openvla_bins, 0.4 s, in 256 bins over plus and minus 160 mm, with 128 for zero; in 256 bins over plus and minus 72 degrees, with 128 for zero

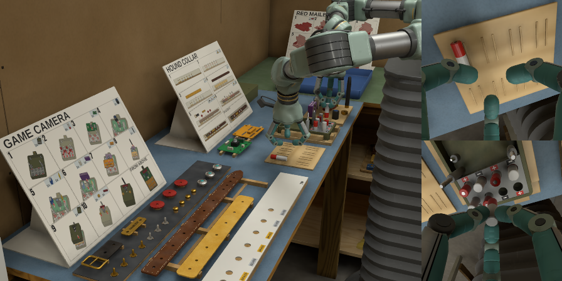R 387 -123 1718, -6 95 30, 97 -2 25, 9, tips 0 -12 147, 10 6 147, -12 7 146. L 233 5 1571, 8 81 58, 10 -58 81, 34, tips 0 25 132, 22 -13 133, -22 -13 132. Base. Camera 663, 0 -92 -38

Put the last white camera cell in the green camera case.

132 145 138 134 115 119 0 128 128 128 128 128 128 128 128 128 113 149 118 115 143 149 61 128 128 128 128 128 128 128 128 128 128 128 128
